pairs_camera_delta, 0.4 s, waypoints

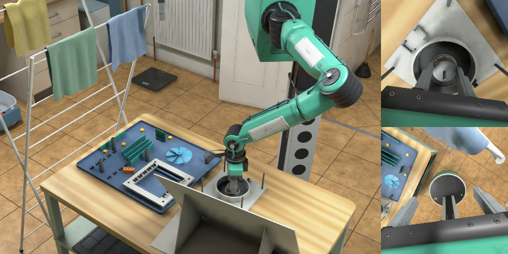R -114 -460 1900, 0 82 58, -6 -58 81, 110. L 148 205 1667, 0 81 58, 0 -58 81, 43. Base. Camera 2018, 1 -82 -58

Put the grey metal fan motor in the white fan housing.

R: position x=+0 y=+0 z=+0 rotation rx=+0.0 ry=+0.0 rz=+0.0 | L: position x=+0 y=+0 z=+0 grip=+15 | base forward=+0 left=+0 turn_left=+0.0
